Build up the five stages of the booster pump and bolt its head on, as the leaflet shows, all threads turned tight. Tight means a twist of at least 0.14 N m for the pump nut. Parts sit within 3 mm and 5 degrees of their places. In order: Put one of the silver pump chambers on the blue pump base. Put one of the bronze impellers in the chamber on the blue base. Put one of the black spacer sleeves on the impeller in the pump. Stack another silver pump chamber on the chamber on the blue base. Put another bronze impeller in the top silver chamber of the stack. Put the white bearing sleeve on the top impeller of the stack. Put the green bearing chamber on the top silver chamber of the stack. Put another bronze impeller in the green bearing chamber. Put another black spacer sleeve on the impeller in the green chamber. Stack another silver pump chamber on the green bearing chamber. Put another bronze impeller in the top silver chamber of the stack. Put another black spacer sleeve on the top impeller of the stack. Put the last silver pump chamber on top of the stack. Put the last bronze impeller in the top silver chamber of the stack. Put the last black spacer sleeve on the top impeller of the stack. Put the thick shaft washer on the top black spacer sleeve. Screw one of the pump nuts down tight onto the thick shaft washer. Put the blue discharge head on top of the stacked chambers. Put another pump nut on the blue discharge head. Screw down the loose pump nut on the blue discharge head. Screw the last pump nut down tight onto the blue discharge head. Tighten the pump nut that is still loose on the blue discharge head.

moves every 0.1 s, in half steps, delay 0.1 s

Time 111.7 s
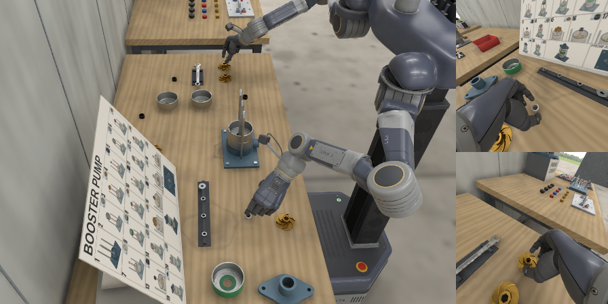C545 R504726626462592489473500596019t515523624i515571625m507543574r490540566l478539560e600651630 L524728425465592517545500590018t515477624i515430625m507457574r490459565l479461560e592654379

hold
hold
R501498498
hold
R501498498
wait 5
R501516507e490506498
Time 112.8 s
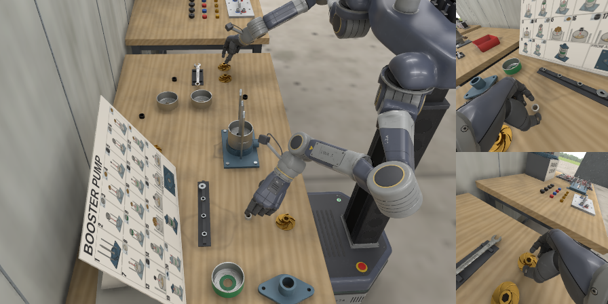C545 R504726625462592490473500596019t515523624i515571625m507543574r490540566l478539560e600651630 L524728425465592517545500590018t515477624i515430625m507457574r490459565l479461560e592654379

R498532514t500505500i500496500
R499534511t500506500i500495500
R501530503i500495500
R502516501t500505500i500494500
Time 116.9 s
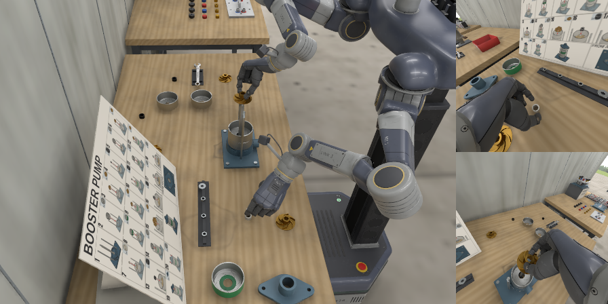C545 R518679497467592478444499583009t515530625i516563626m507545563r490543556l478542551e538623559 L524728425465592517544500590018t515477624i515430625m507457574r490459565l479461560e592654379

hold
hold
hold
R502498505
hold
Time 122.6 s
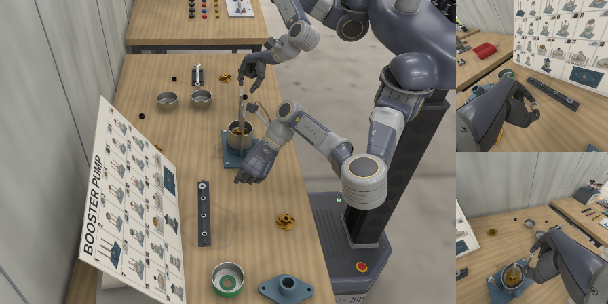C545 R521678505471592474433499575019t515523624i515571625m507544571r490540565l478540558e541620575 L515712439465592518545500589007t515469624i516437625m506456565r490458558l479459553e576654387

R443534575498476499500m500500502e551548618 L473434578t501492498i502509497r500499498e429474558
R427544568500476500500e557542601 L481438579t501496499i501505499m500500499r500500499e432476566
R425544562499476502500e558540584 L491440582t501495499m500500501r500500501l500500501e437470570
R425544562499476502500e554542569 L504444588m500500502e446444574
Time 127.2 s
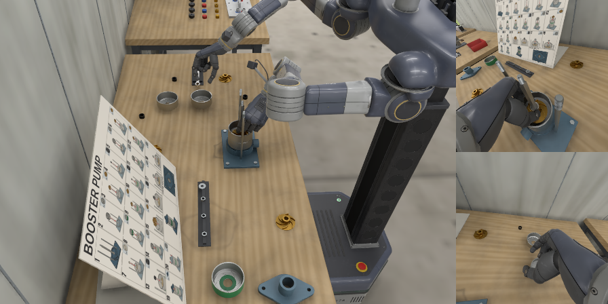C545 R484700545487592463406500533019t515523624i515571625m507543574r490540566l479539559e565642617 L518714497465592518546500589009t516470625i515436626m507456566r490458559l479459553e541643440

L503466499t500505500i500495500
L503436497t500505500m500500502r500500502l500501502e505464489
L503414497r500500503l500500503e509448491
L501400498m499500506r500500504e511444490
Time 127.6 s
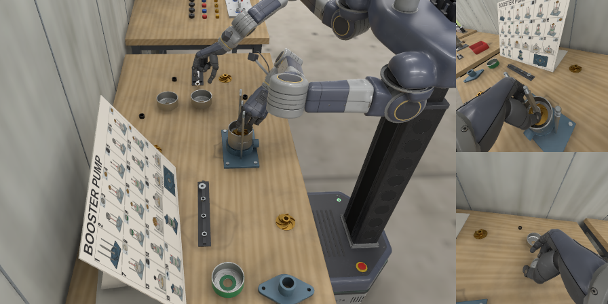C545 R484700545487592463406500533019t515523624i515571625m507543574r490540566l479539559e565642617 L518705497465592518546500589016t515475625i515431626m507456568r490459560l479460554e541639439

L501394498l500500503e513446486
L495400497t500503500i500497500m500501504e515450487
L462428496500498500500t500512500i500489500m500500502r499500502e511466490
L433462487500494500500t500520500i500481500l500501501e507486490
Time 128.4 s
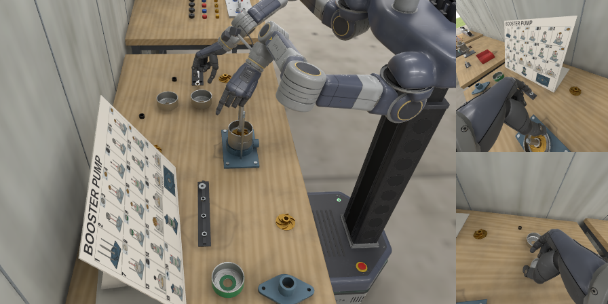C545 R484700545487592463406500533019t515523624i515571625m507543574r490540566l479539559e565642617 L504683486464592516541500591061t515505624i515401626m506457574r490459565l478461559e546626430

L507534400502492501500e533512418
L507534400500492500500e539510421
L507532400500492500500e543512425
L507534400500492500500e547510431
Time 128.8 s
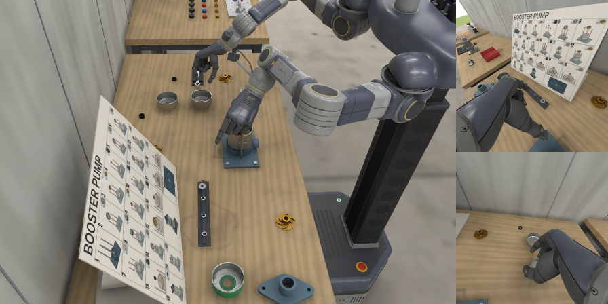C545 R484699545487592463406500533019t515523624i515571625m507543574r490540566l479539559e566642617 L504690464463592514535500594068t515510624i515397624m506457574r490460566l479461559e553628412

L507534400500492500500e551512433
L507532400500492500500e554512439
L507532400500492500500e556512446
L506532401499492502500e559508448
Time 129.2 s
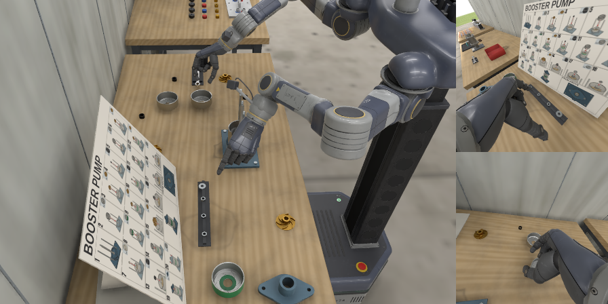C545 R484700545487592463406500533019t515523624i515571625m507543574r490540566l479539559e566642617 L505698441463592512530499596068t515510624i515397624m506457574r490460566l479461559e565630397

L506532401499494502500e558510456
L506532401498492499500e556512460
L507532400498492499500e553514467
L506532401500492500500e554512470
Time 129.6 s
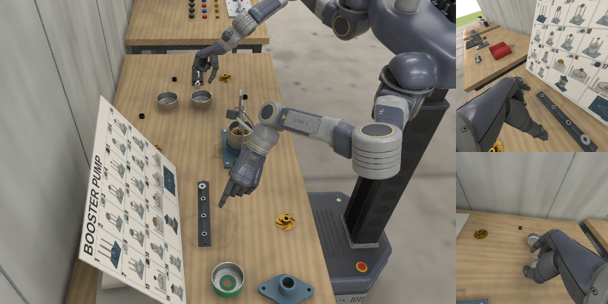C545 R484699545487592463406499533019t515523624i515571625m507543574r490540566l479539559e566642617 L506705422462592510525500597068t515510624i515397624m506457574r490460566l479461559e578633387

L506532401500492500500e552510473
L506532401499492502500e545514479
L506532401499492502500e541516482
L506532401500492500500e535518485
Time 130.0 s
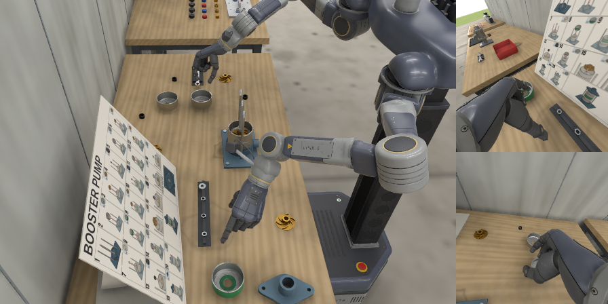C545 R484699545487592463406499533019t515523624i515571625m507543574r490540566l479539559e565642617 L507713397461592507519500598068t515510624i515397624m506457574r490460566l479461559e590635381

L507532404500492500500e529518489
L507530409499492502500e524520491
L505524427500494500500e516516494
L504514449500496500500e508510497
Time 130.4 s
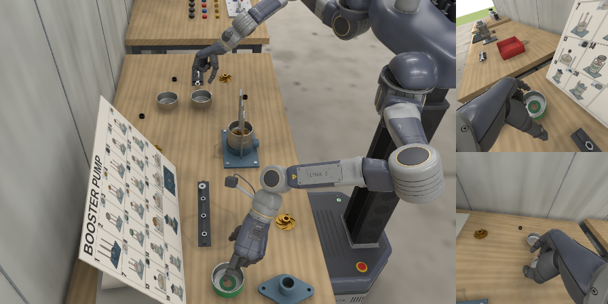C545 R484699545487592463406499533019t515523624i515571625m507543574r490540566l479539559e565642617 L507720376461592506513500599068t515510624i515397624m506457574r490460566l479461559e597639378

L504506473
hold
hold
hold
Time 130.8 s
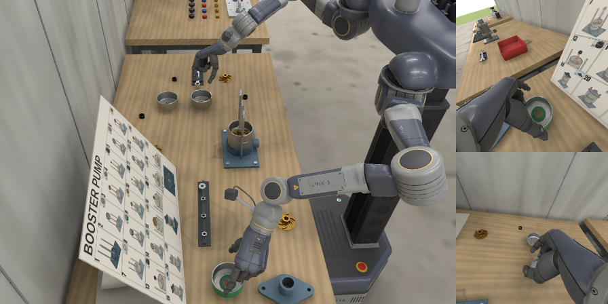C545 R484699545487592463406499533019t515523624i515571625m507543574r490540566l479539559e565642617 L508722371461592505512499599068t515510624i515397624m506457574r490460566l479461559e599641377

hold
hold
L500498504
hold
hold
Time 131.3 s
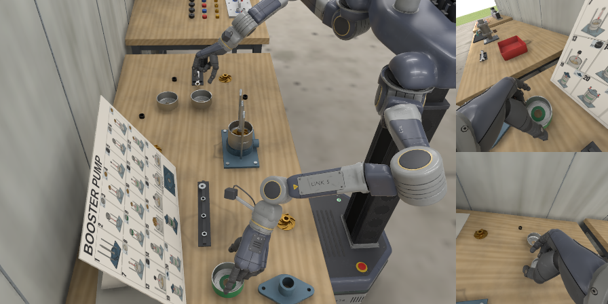C545 R484699545487592463406500533019t515523624i515571625m507543574r490540566l479539559e565642617 L508722371461592505512500599068t515510624i515397624m506457574r490460566l479461559e599641377

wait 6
L504498502
hold
hold
hold
hold
hold
L502516496
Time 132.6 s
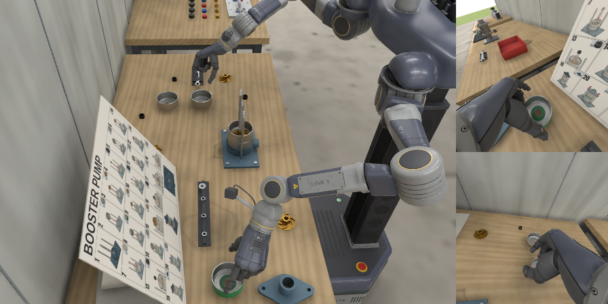C545 R484699545487592463406500533019t515523624i515571625m507543574r490540566l479539559e565642617 L508722372461592505512500599068t515510624i515397624m506457574r490460566l479461559e599641377

L501530494
L500532496
L503528499t500494500i500508501e490516502
L502526501i500509501
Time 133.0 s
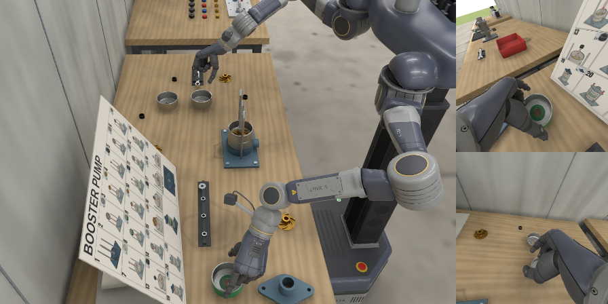C545 R484699545487592463406500533019t515523624i515571625m507543574r490540566l479539559e565642617 L507727371461592505512499599068t515510624i515397624m506457574r490460566l479461559e598645377

L502520501t500494500i500508501
L502512501t500495500i500506500
Lt500493500i500501500
hold
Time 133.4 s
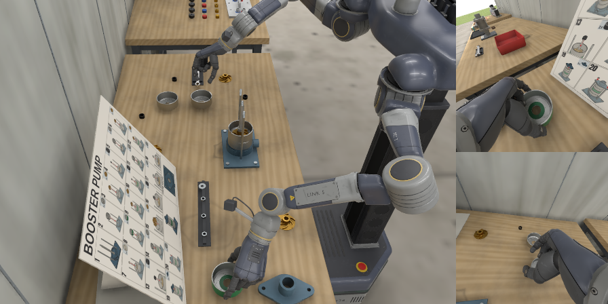C545 R484699545487592463406500533019t515523624i515571625m507543574r490540566l479539559e566643617 L507732371461592505512500599056t515502624i515405625m506457574r490460566l479461559e597647377

L504498502t500491501i500509501m500500499
Lt500484501i501520501m500500497r500500497l500500497
Lt500478500i501527500
Lt500477500m500500497
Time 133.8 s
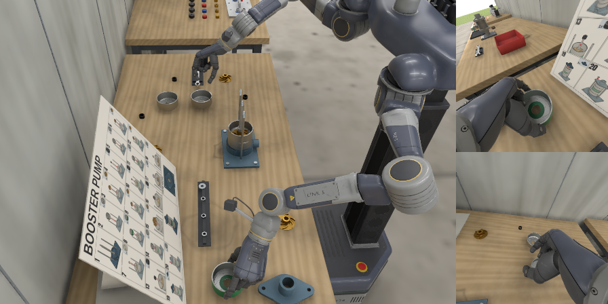C545 R484699545487592463406500533019t515523624i515571625m507543574r490540566l479539559e566643617 L508732371461592505512500599054t515500624i515406625m506457573r490460565l479461559e597647377

Lt501475500i501526500m500500497r500500497l501499498
L501484503m500500497l501499498
L501456507m500500497r500500497l501499498
L503434526i501525499m500500497r500499497l500500498e502456501
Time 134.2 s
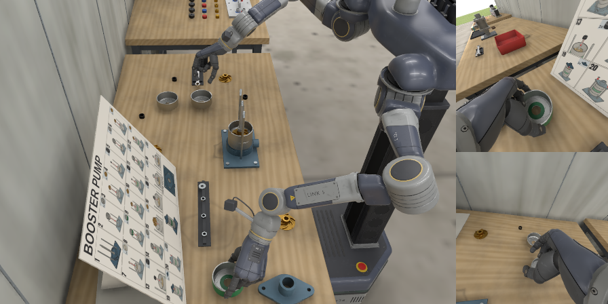C545 R484699545487592463406500533019t515523624i515571625m507543574r490540566l479539559e566643617 L508731371461592505512499599053t515500624i515407626m506457569r490460561l479460555e598647377

L508430559498504499500e496452505
L508436583500508500500m500500497r500499497l500500498e490462507
L508446592500508500500e485470509
L506448591499508502500e477470511
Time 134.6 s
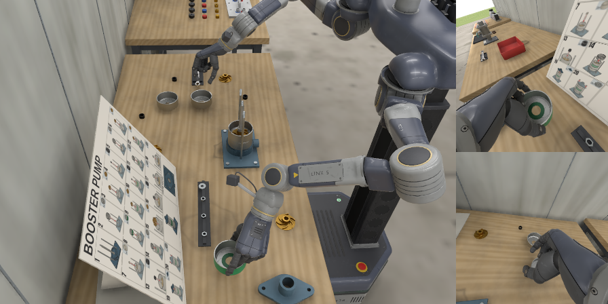C545 R485700545487592463406500533019t515523624i515571625m507543574r490540566l479539559e565642617 L509718382461592506515500599053t515500624i514408625m506456566r490459558l478460553e598638378

L508454592500508500500m500499498r500499499l500499498e475476511
L508452592500508500500e470482513
L509452595500508500500e470506508
L510450593500508500500m500499499r500499499e463506514
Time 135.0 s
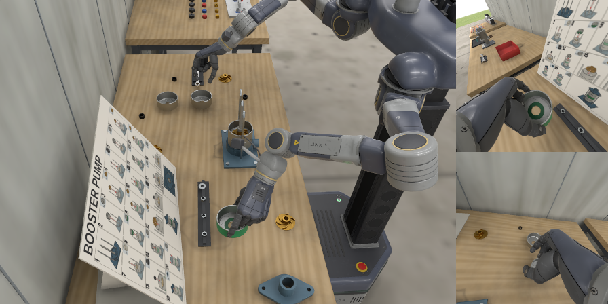C545 R484699545487592463406499533019t515523624i515571625m507543574r490540566l479539559e565642617 L510709400462592507519500598053t515500624i514408625m506456564r490458557l478459551e593632380

L508452592503506499500e458508514
L508452592502506501500e449516520
L510452593500508500500e444506527
L510452593500508500500e440488534
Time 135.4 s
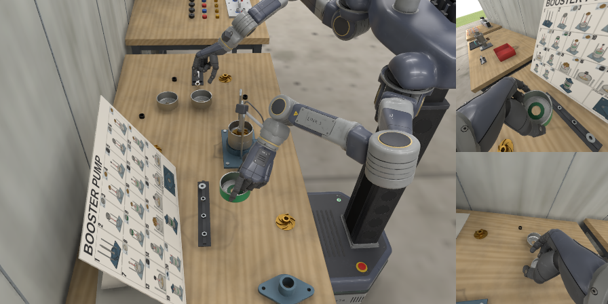C545 R484699545487592463406500533019t515523624i515571625m507543574r490540566l479539559e565642617 L512697423462592510525500597054t515500624i514408625m506455562r490457556l478459551e584635383

L508452592500508500500e434496542
L508452592500508500500e434496547
L508454592500508500500e435486554
L508452592500508500500e440470563
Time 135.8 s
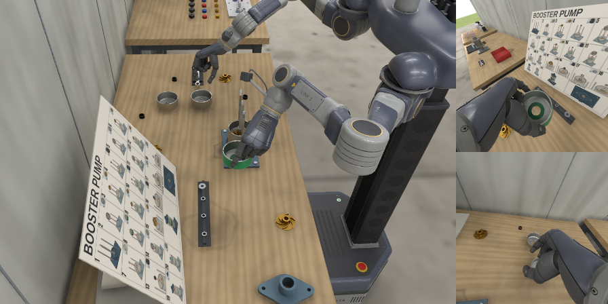C545 R484699545487592463406499533019t515523624i515571625m507543574r490540566l479539559e565642617 L513688441463592512530500595054t515500624i514408625m506455562r490457556l478459551e570633392

L510452593502508501500e448458571
L510456593502508501500e455454574
L511460595500508500500e454468576
L511470595500506500500e452484584
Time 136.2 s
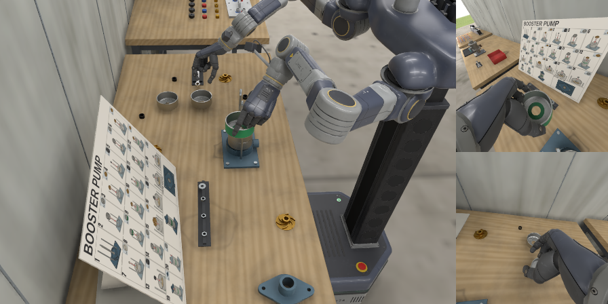C545 R484699545487592463406500533019t515523624i515571625m507543574r490540566l479539559e565642617 L515678464463592514536500593054t515500624i514408625m506455562r490457556l478459551e558625407

L509482599500508500500e456494585
L508490596500508500500e462500586
L511494591502506501500e470500583
L509502570502506501500e481504566
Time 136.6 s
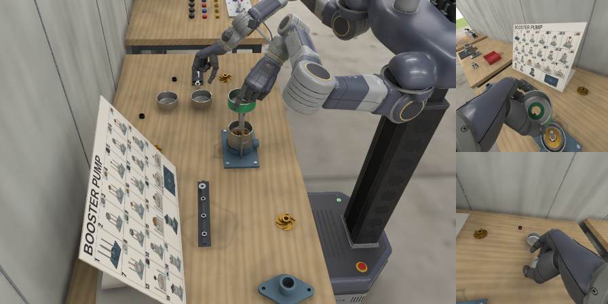C545 R484700545487592463406500533019t515523624i515571625m507543574r490540566l479539559e565642617 L517673486464592516541501591054t515500624i514408625m506455562r490457556l478459551e548623427

L508516541500506500500e487512538
L503520517e492512516
hold
L503500497
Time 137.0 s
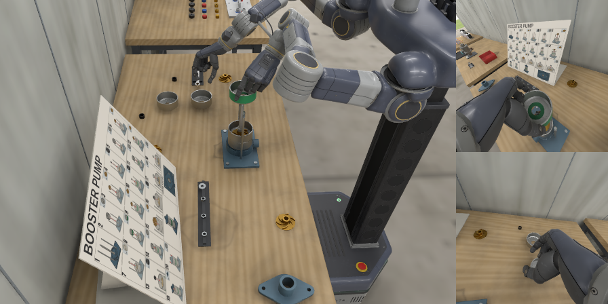C545 R484699545487592463406500533019t515523624i515571625m507543574r490540566l479539559e566642617 L518676497465592517545501589054t515500624i514408625m506455562r490457556l478459551e545624437

hold
hold
hold
hold
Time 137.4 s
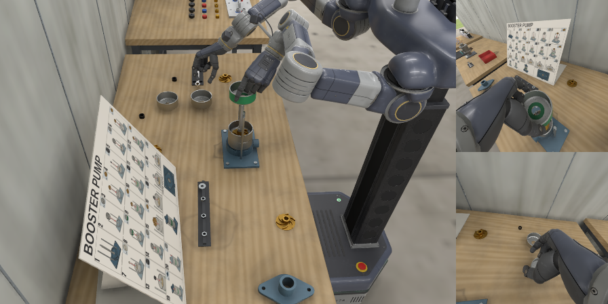C545 R484699545487592463406500533019t515523624i515571625m507543574r490540566l479539559e566642617 L518677497465592517545500589054t515500624i514408625m506455562r490457556l478459551e545625437

L503498495
hold
hold
L503496497
hold
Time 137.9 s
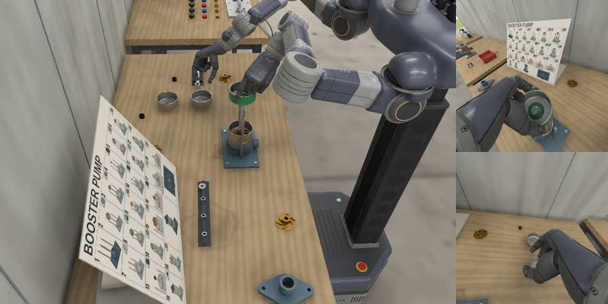C545 R484700545487592463406500533019t515523624i515571625m507543574r490540566l479539559e566642617 L518677497465592517545500589054t515500624i514408625m506455562r490457556l478459551e545625437

hold
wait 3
L503510497
L503524497
L503532499e496512500
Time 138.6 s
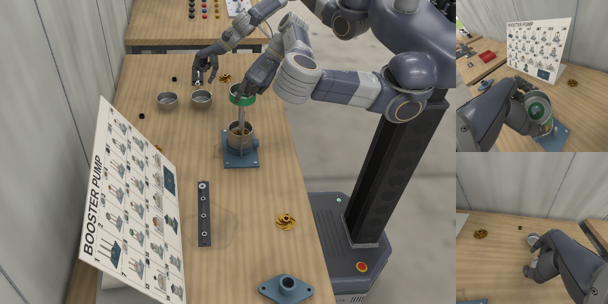C545 R484699545487592463406500533019t515523624i515571625m507543574r490540566l479539559e566642617 L518679496465592517545500589054t515500624i514408625m506455562r490457556l478459551e545625437

L503538499e498502504
L503554497e498502508
L503566497e493520510
L503574499e489536510
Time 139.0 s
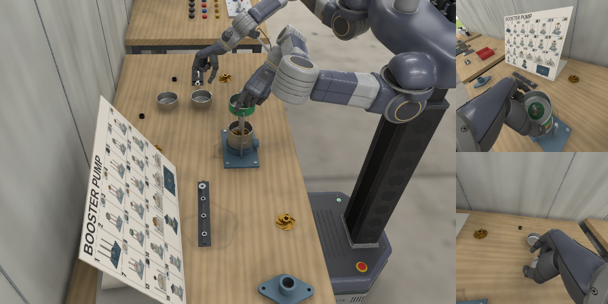C545 R484700545487592463406500533019t515523624i515571625m507543574r490540566l479539559e566642617 L518690496465592517545501589054t515500624i514408625m506455562r490457556l478459551e544627438

L503574499e490536508
L503558497
L503540497
L503526497
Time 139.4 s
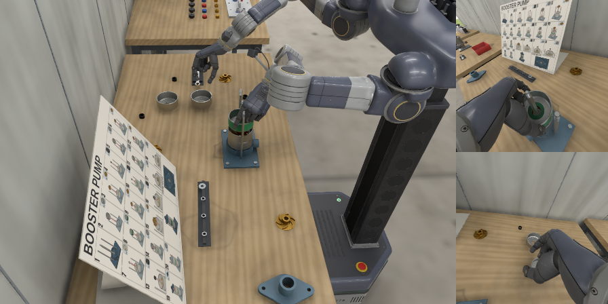C545 R484700545487592463406500533019t515523624i515571625m507543574r490540566l479539559e566642617 L518705497465592517545500589054t515500624i514408625m506455562r490457556l478459551e542635440

L503518497
L503508499
Lt500475499i502524499
hold
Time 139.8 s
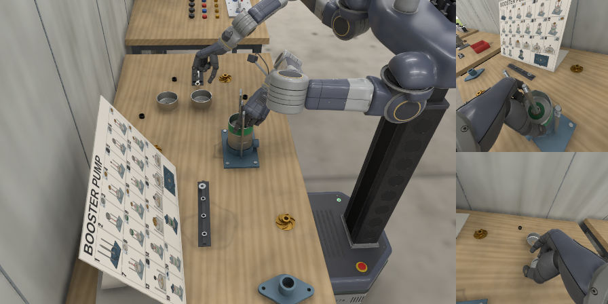C545 R484699545487592463406500533019t515523624i515571625m507543574r490540566l479539559e566642617 L518708497465592517545500589054t515500624i514408625m506455562r490457556l478459551e541638441

hold
Lt500488501i501513501
R501500494 Lt501500500i500501500
R487510476 Lt501502500i500499500
